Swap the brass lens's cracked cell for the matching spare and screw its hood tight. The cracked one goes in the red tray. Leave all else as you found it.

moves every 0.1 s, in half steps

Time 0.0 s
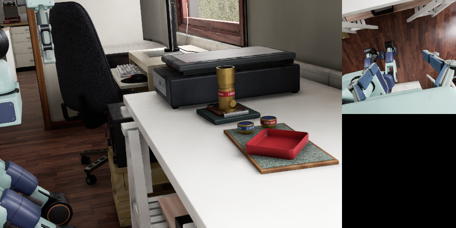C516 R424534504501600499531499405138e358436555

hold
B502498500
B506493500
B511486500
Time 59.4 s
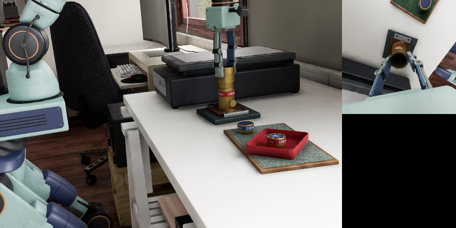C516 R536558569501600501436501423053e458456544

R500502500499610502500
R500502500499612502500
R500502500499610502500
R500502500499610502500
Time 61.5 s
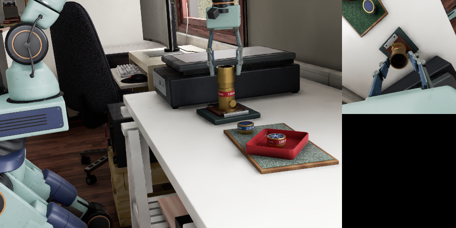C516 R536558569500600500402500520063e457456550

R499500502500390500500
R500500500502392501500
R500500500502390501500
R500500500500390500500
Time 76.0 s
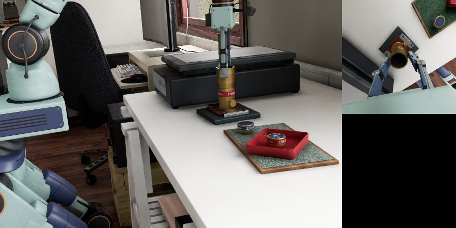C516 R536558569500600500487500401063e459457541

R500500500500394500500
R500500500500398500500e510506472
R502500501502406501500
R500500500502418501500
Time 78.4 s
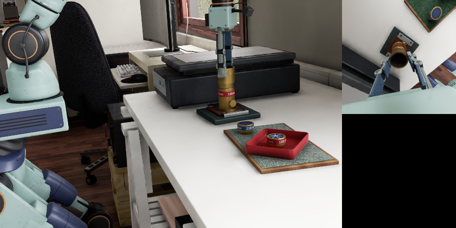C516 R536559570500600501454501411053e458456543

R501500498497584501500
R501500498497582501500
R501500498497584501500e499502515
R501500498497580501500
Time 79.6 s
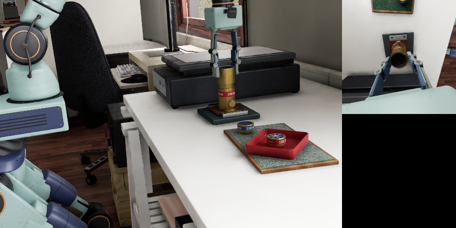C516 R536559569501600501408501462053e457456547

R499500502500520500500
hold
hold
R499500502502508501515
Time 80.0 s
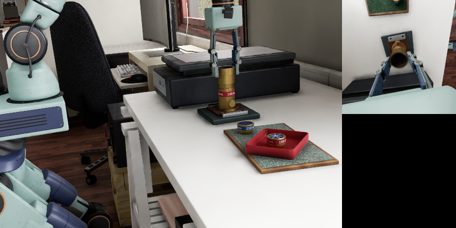C516 R536559569501600501406501467053e457456548

hold
hold
hold
R501498498500502500532
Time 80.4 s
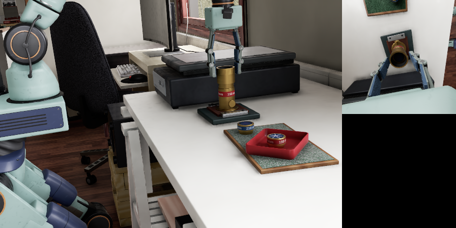C516 R536559570500600501405501470070e457456548

R501486498
R501470498
R500446500
R500428500
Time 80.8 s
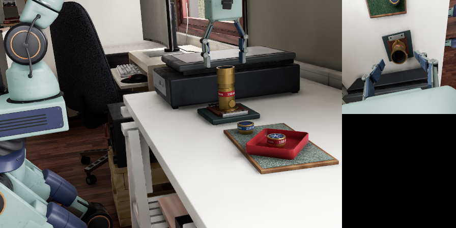C516 R536550570500600501404501470100e455455547

R500416500
R499422497
R500440500
R500462500497500501500
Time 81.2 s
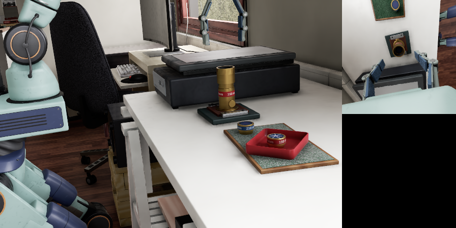C516 R536535569501600501404501470100e452452546

R500482500
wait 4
R500500500
hold
R500502500
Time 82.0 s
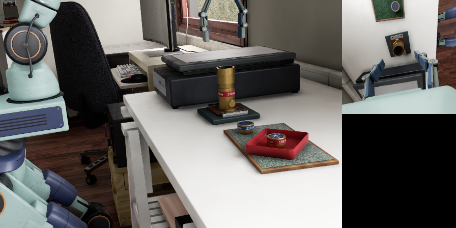C516 R536534569500600500404500470100e452452547

hold
hold
hold
hold
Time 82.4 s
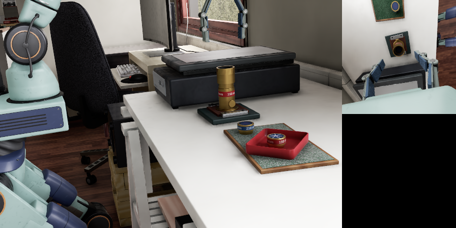C516 R536534569500600500404500470100e452452547

hold
hold
hold
hold
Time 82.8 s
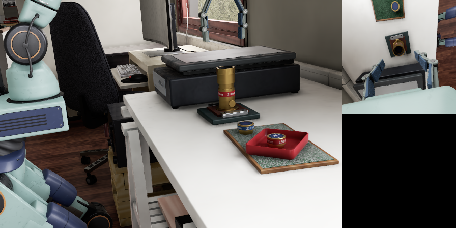C516 R536534569500600500404500470100e452452547

done
